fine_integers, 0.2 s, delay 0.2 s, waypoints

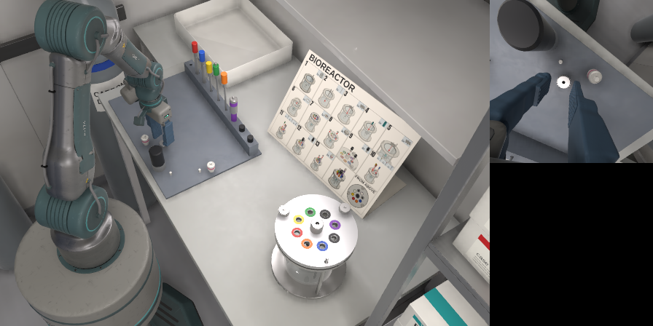R 425 109 54, 0 -1 -100, 13 99 -1, 36. Base. Camera -248 -668 1223, 50 34 -80, 56 -83 0
42549,10905,5446,-1970,-31333,119,3572,0,0,0

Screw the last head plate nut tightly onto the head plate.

42622,10748,5463,-2105,-31229,139,3572,-2,21,2
